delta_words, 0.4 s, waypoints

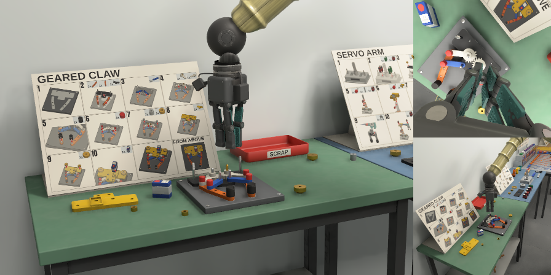R 38 317 1259, -1 100 0, 65 1 76, 11. Base. Camera 1188, -1 24 97, 100 4 0

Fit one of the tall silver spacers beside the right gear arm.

R right 25 down 18 away 24 ccw 7 tipright 1 close 10 B500500500
